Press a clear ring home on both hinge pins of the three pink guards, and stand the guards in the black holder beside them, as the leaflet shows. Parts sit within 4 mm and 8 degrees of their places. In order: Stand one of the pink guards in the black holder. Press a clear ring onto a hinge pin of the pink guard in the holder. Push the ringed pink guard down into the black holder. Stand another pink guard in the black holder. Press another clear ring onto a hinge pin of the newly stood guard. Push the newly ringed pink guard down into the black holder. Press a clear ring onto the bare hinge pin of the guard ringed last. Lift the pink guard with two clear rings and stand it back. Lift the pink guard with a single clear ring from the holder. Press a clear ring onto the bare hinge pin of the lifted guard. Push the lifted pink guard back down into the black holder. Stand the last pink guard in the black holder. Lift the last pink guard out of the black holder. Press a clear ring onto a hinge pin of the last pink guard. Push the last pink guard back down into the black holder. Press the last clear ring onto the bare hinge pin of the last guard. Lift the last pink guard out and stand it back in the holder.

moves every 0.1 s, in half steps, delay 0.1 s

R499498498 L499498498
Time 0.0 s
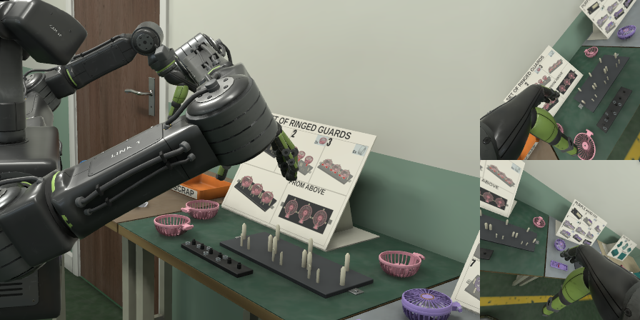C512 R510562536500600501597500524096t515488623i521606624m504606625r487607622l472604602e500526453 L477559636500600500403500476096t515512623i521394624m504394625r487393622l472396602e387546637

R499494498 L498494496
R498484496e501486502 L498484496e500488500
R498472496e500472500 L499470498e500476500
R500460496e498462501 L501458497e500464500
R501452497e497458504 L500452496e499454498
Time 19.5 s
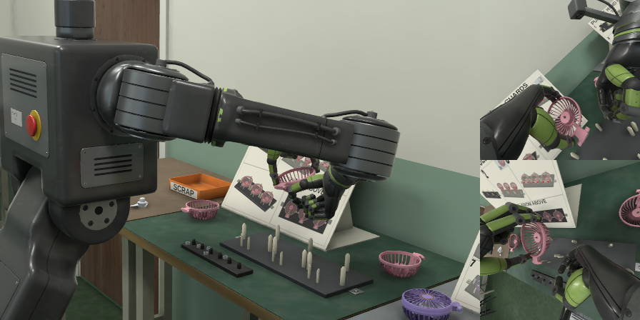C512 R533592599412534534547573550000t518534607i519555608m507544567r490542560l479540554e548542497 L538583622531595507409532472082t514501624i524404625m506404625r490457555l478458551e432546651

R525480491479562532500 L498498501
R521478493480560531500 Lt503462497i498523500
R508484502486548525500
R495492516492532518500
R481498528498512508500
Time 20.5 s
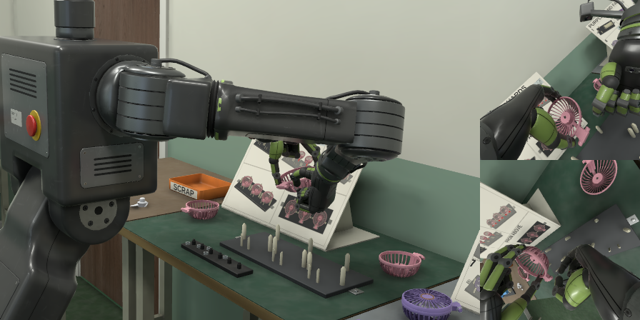C512 R535588606432519571540590515000t518534607i519555608m507544567r490542560l479540554e550534494 L538583623532595506409532474082t515501624i524405625m506404626r490457555l478458551e432546651

hold
hold
L498498501
R496498502 L496500502
hold
R497498499
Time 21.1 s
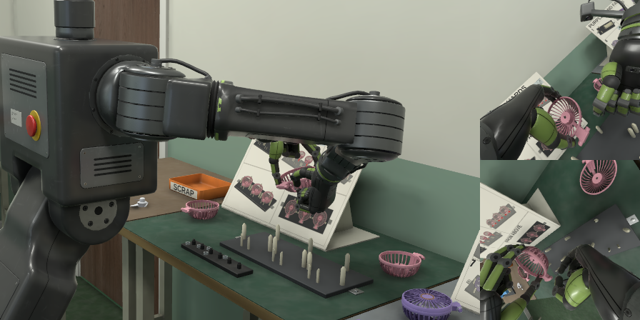C512 R534588606432519571540590515000t518534607i519555608m507544567r490542560l479540554e550534494 L538583623532595506409532474082t515501624i524405625m506404626r490457555l478458551e432546651

hold
hold
R490502510
R481504519501502497500e499492528
R479504520
R487500514
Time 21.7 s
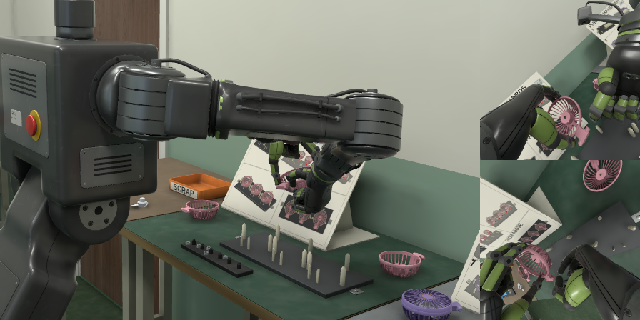C512 R532589609433519572541590515000t518534607i519555608m507544567r490542560l479540554e550534496 L538583623532595506409532474082t515501624i524405625m506404626r490457555l478458551e432546651

R492500507
R497498499500502500500
R499498498
hold
hold
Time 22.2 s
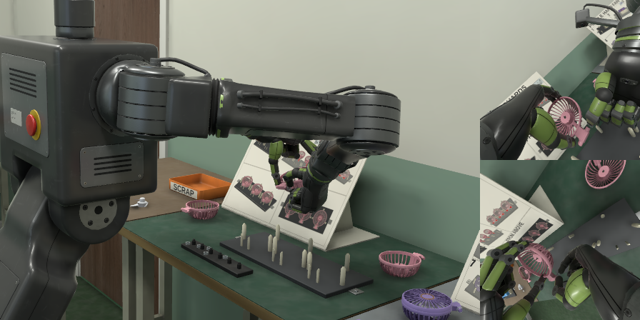C512 R531589610434519572541590514000t518534607i519555608m507544567r490542560l479540554e550533498 L538583623532595506409532474082t515501624i524405625m506404626r490457555l478458551e432546651

R498498501500498500500i501497498m500500501
R496498502501496502500
R495498503
R493500504
R493498504
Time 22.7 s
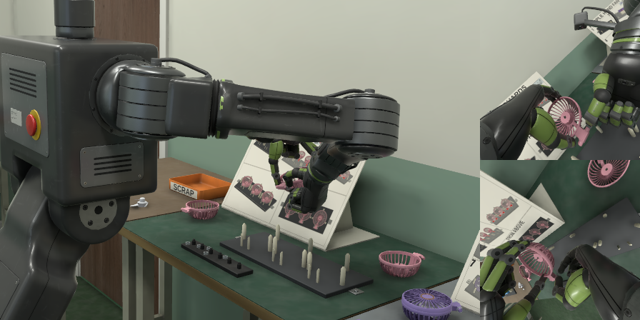C512 R531590611432518571540590515000t518534607i519555608m507544568r490542560l479540554e549534499 L538583623532595506409532474082t515501624i524405625m506404626r490457555l478458551e432546651

R493500504
hold
hold
hold
R493498504503504501500t500504498i500496498
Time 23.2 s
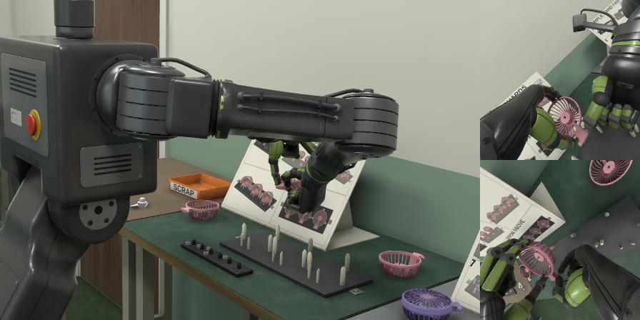C512 R530590612432518571540590515000t518534607i519554608m507544568r490542560l479540554e549534500 L538583623532595506409532474082t515501624i524405625m506404626r490457555l478458551e432546651

R489500508506508503500m500500499r500500499l500501499
R487502509507510505500t500505498m500500498r500501498
R484502509507508505500i501495497m500500497l500501498
R485500510510506501500t500507498i501494497m500500497r500501498
R485500510510504497500t501508497m500501498r500501498 Lt510461497i498521500
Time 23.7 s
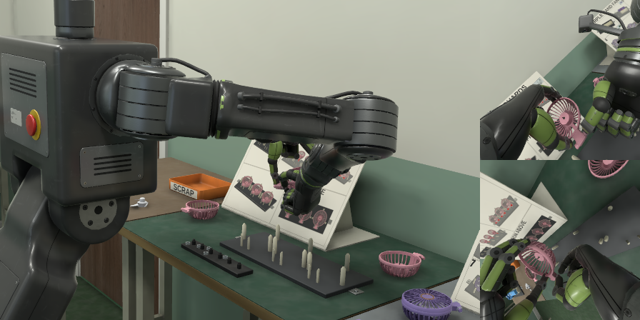C512 R528590614437512577539591518000t517534607i519554607m507544565r490542558l478541553e549535500 L538583623532595506409532474082t508501624i524406625m506404626r490457555l478458551e431546651

R485500510513502491500t501509496i502493496m500501498l500500499 Lt513461497
R485500510513498486500i502492496 Lt515461497
R485500510509498488500t501510495i502491495r500500499 Lt517461497m499520498
R485498510t500509496 Lt519461497i497520500
R485498510493500508500l500501499
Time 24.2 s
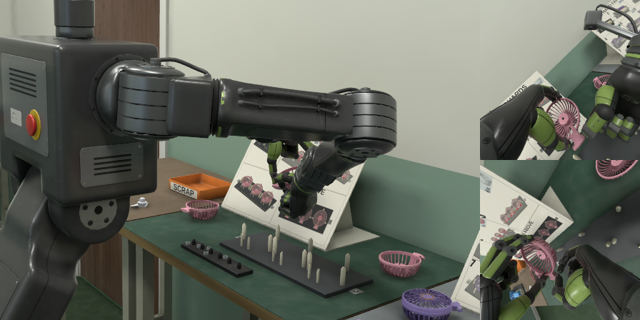C512 R527591615439510578546585526000t518535606i522554607m507545563r490543556l478541551e549534502 L537584624531595507409532475082t506501623i524406625m506404625r490457555l478458551e431546651

R484496509482502521500 Lt521460497m498520498
R485496506478502528500
R485496506480500527500 Lt523459497i497520500
R486496508495498507500
R486496508509496488500 Lt523459496m499519498
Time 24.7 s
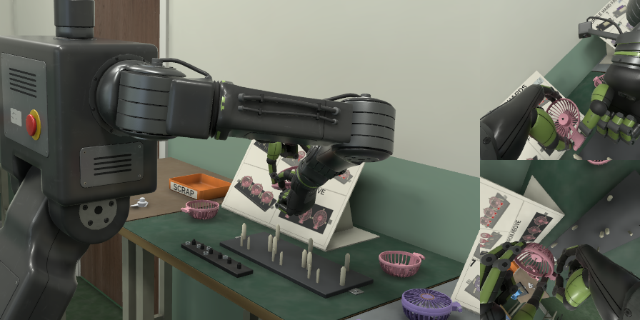C512 R527591616439510578530595512000t517535606i523554607m507545563r490543556l478542551e549536502 L537584624531595507409532475082t510502624i523407625m505404625r490457555l478458551e431546651

R488498507511498487500
Rt502509496
hold
hold
R488498507509496488500e499488512
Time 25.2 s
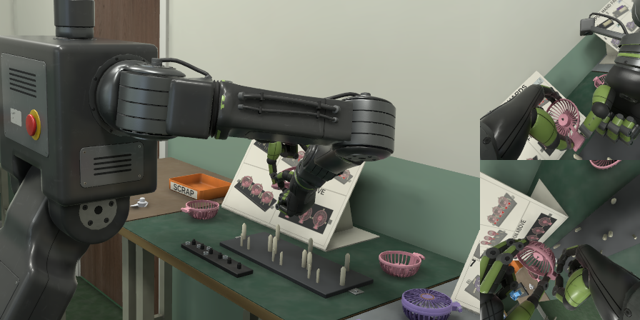C512 R527591616439510579536592517000t518535606i523554607m507545563r490543556l478542551e549536502 L537584624531595507408532475081t512502624i522407625m504405625r490457555l478458551e431546651

R489498508516496480500e500480516
R486496508505496493500e498496517
R486494508489500513500e497514511
R485496506481502524500t503509496e496518514
R485496506481502524500
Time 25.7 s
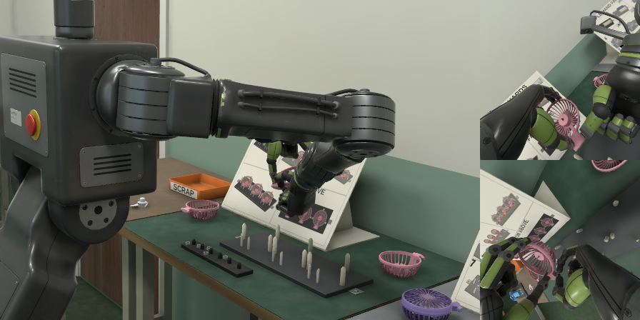C512 R527591616439510579539590519000t518535606i523554607m507545563r490543556l478542551e549535503 L537584625531595507409532475081t512502624i522407625m504405625r490457555l478458551e431546651

R486496508495498507500
R486498508510496490500
R486496508511496487500
Lt519459496i498519500m500517499
hold
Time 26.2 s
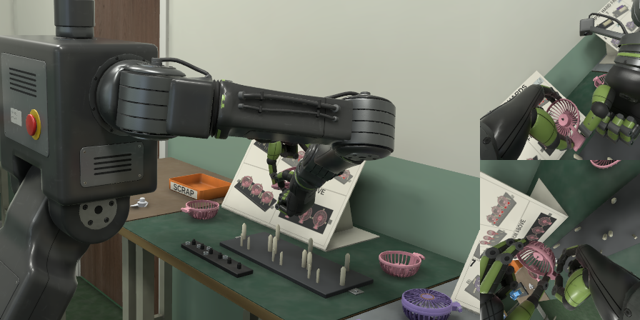C512 R526591616439510578536592517000t518535605i523554607m507545563r490543556l478542551e549536502 L537584625531595507408532475081t512502624i522407625m504405625r490457555l478458551e431546651

hold
R489498508509498488500
R487498509516496480500
R486496508506496494500
R483496507489500513500
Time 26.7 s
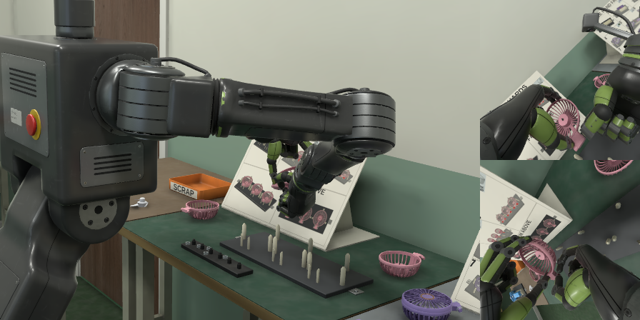C512 R527591616439510578544587523000t519535605i523554607m507545563r490543556l478542551e549534503 L537584625531595507408532475081t512502624i521407625m503405625r490457555l478458551e431546651

R485496506481502524500
R484496509481500524500
R486498508495498507500
R486496508510496490500
R486496508511496487500
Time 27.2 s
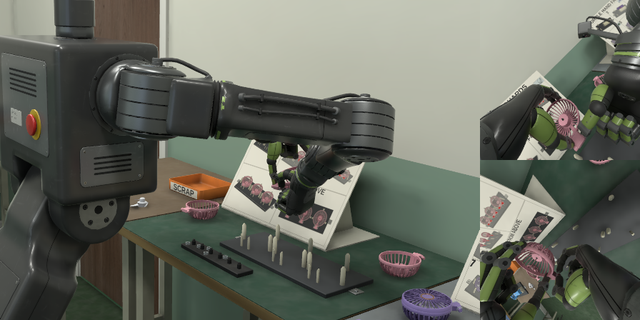C512 R526591616439510579533593514000t518535605i523555607m507545563r490543556l478542551e549536503 L537584625531595507408532475081t513502624i521407625m503405625r490457555l478458551e431546651

hold
hold
hold
R487498509509498488500
R485498510516496480500e500480516
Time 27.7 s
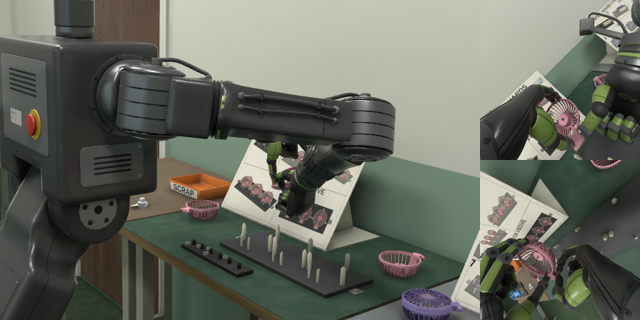C512 R526591616439510579537591518000t518535605i523555607m507545563r490543556l478542551e549536502 L537584625531595507408532475081t512502624i521407625m503405625r490457555l478458551e431546651

R484496509505496493500
R484496509489500513500
R484496509481502524500
R483496507482500526500 L505492484
R485498506495498507500t503509498i497490495
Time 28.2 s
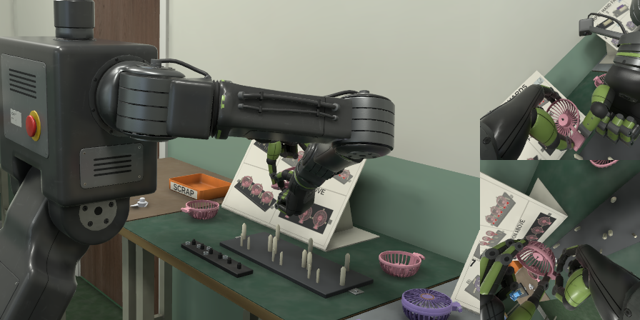C512 R526591616439510579535592516000t518535605i523555607m507545563r490543556l478542551e549535503 L537584625531595508408532475081t512502624i521407625m503405625r490457555l478458551e431546651

R486498508509496488500
R484496509509496488500
hold
R484498509502498499500
hold
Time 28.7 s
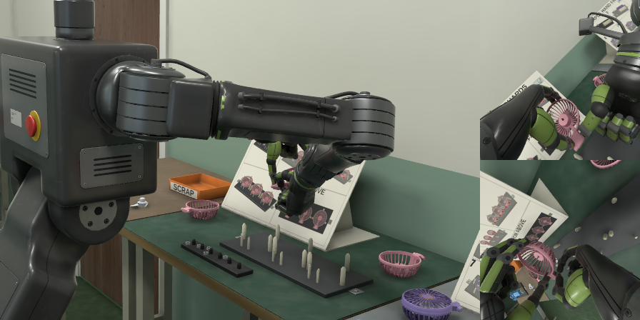C512 R526591616439510579536592517000t518535605i523555607m507545563r490543556l478542551e549536503 L537584625531595507408532476081t512502624i521407625m503405625r490457555l478458551e431546651

hold
R489496501
R494496497
R496496493
R500496491
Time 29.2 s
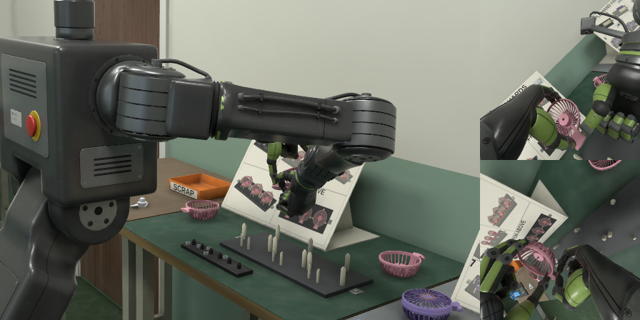C512 R527591615439510579537591517000t518535606i522554608m507545563r490543556l478542551e549536501 L537584624531595507408532475081t515503624i521407625m503406625r490457555l478458551e431546651

R501496490
R501496490 Lt510459496
R501496490 Lt506460497m502515499
R501498490 Lt503460497
R501498490 Lt500460497i500520501
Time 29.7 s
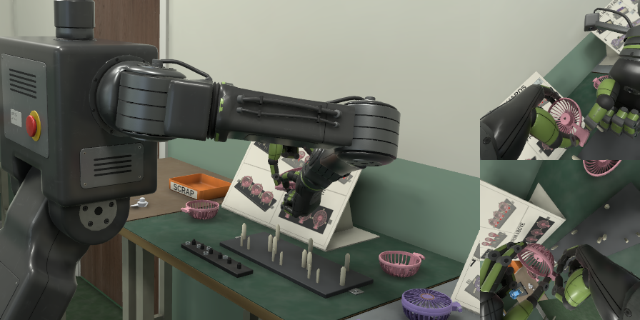C512 R529590612438509578536591518000t518535607i522554608m507545563r490543556l478542551e549537498 L538583623532595506409532475081t524502624i521406625m503406625r490457555l478458551e431546651

R501498493
R502498495 Lt496461497m502516499
Rt503510495
R500498496 Lt493461497i500521500
hold
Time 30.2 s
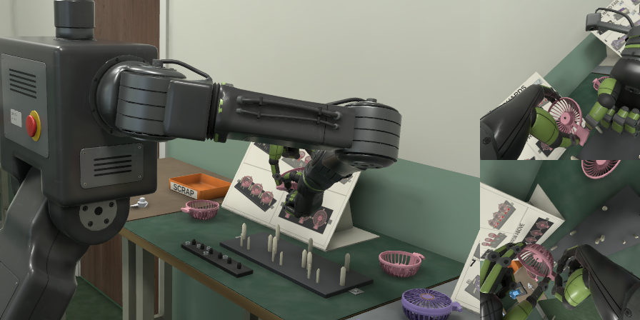C512 R530590611438509578536591518000t519535607i522554609m507545563r490543556l478542551e549537496 L538583623532595506409532474081t524501624i522406626m504406626r490457555l478458551e432547651

Lt491461496i500521500m502517498
hold
R503498494t502508496i499492494 Lt490461496i500521500m502517498
R518496474499500498500t500503498i499498498
R531494452500496496500t500499500i500501500 L496500500501500502500t490461496m502519498
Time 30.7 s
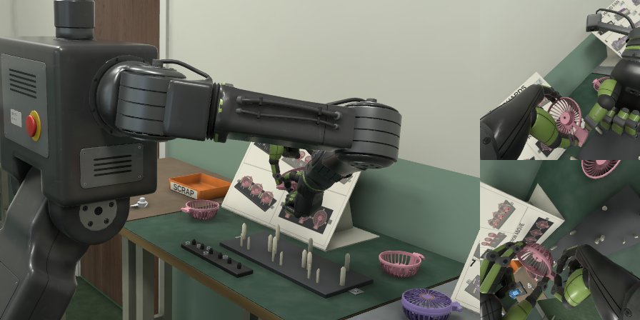C512 R530590611438509578536591518000t520534608i523553609m507545563r490543556l478542551e549537496 L538583622532595506409533473081t521501624i523405626m505405626r490457555l478458551e432547650

R529496439501486486500t498490501i500512503m500499503r500499502l500499501 L494514485499504507500
R515500440501474472500t498491502i499514502m500499506r500497503l501497503e499496455 L494530467497508515500t502462497
R499504444500464459500i497511500r500498506l501498506e500486470 L493546458496508522500
R489508449502456449500t499499499i496505499m500500506r500499504l501499504e500482475 L493554454498508526500t507462497m499521498
R480514450501452447500m500500505r500500503 L492556456496510527500
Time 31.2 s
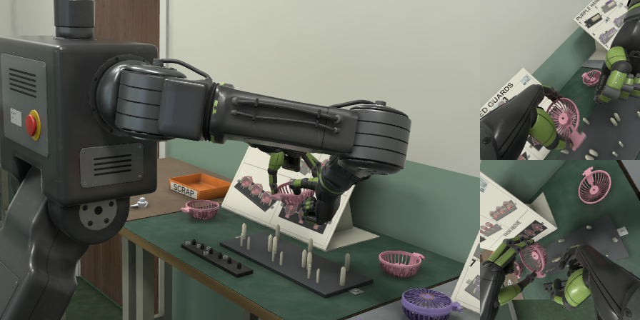C512 R535591596429523566550583525010t518529608i521564609m507544568r490540559l478540554e549536484 L537589617522597503405523476081t510501624i525406626m507403625r490457555l478458551e435547649

R478510451500452445500i498500500m500499505r500500502l500500502 L493554465495510525500
R475510450502450444500i499500500r500500502 L496548480496508522500
R475510450502450444500r500500502 L498538492498506517500t505462497
R473512451500452445500r500500502l500500502 L499518498499504510500
R472512449500452445500r500500502e498478483 L497504499
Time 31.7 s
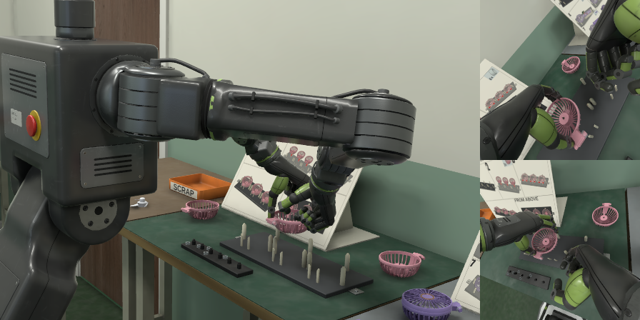C512 R529597580430565530567547557010t518529606i518565608m507543574r490540564l478540557e549532478 L535604609500600499401499484082t514501624i525406626m506404625r490457555l478458551e443549644

R471512450500452445500r500500502l501500501e497482481
R471512450502452444500l501500501e496486480
R470514448502452444500
R471514447500452445500l500499501
R471514450499454448500
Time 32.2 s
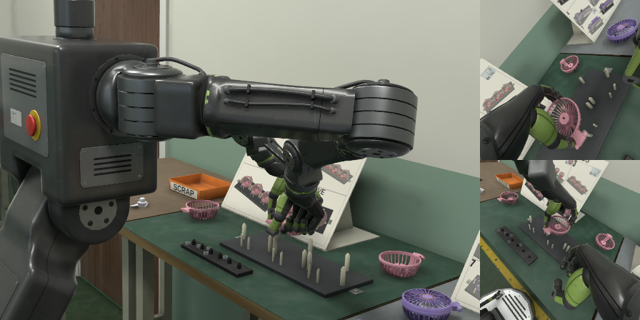C512 R524602566460591507554517583010t518529606i518565608m507543574r490540566l479540559e548528471 L535605609499600499401499485082t515501624i525406626m506404625r490457555l478458551e444549644

R473514453499458453500
R477512462501466461500
R482510471500474470500
R490504485500486484500
R495500496
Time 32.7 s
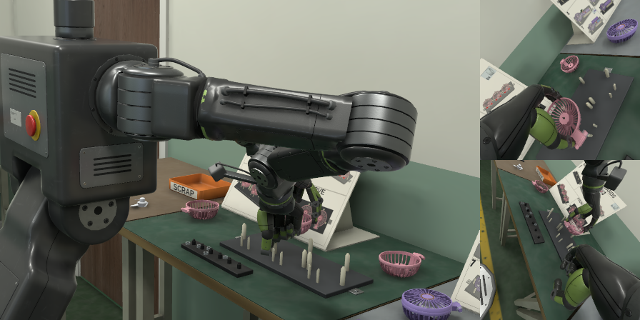C512 R519606554500600500524500597010t518529606i518565608m507543574r490540566l478539560e546530465 L535604609499600499401499484082t515501624i525406626m506404625r490457555l478458551e444549644

hold
hold
L502510492499494498500
L506522485500490496500e510512490
L505530488500490496500
L503532494500494496500
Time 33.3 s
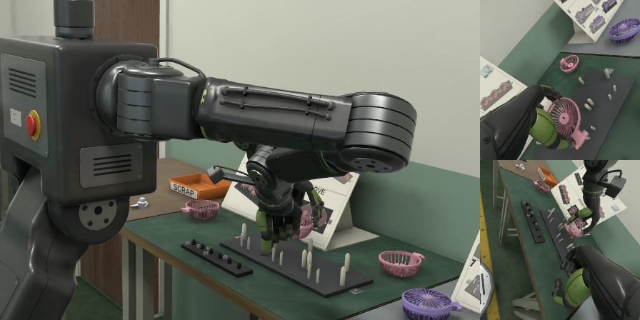C512 R519606554500600500523500597010t518529606i518565608m507543574r490540566l478539560e546531465 L536607608500600499402500481082t515501624i525406626m506404625r490457555l478458551e445551643

L500532496
L497528499
L497516499t504461497i497520500m500520499
hold
hold
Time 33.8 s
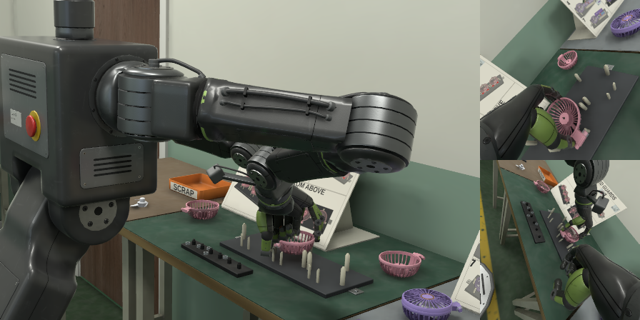C512 R519606554500600500523500597010t518529606i518565608m507543574r490540566l478539560e546531465 L537615607502600499402502478082t515501624i524406626m506404625r490457555l478458551e445555641

hold
hold
L496496502
Lt500461497
hold
hold
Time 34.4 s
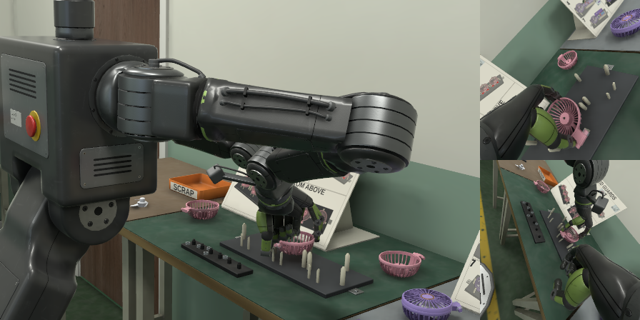C512 R519606554500600500523500597010t518529606i518565608m507543574r490540566l478539560e546531465 L537615607502600499402502478082t517502624i523406625m506404626r490457555l478458551e445555641

L498500501
L498504501501502502500
L498508501502504504500
L498508501
L498508501
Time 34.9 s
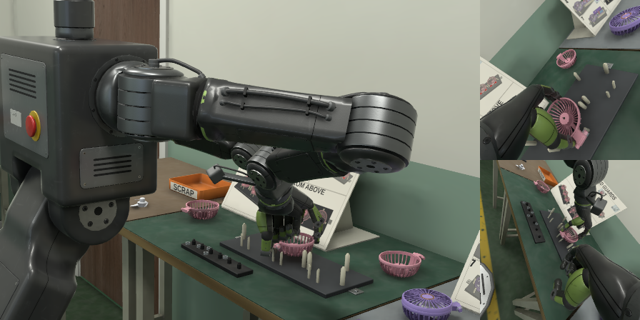C512 R519606554500600500523500597010t518529606i518565608m507543574r490540566l478539560e546531465 L537616607501600500402500480082t516501624i523406625m506404626r490457555l478458551e446555640

L497508499
L497508499
L497510499t500461497i499520500m501519498
L497510499
L498498501
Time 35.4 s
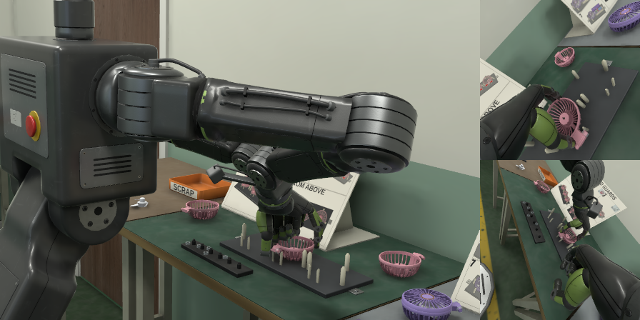C512 R519606554500600500523500597010t518529606i518565608m507543574r490540566l478539560e546531465 L537619607501600500402500480082t515502624i524406625m506404626r490457555l478458551e446556640

L496496502
hold
hold
hold
hold
L496498500t502470499i498515501m500515499
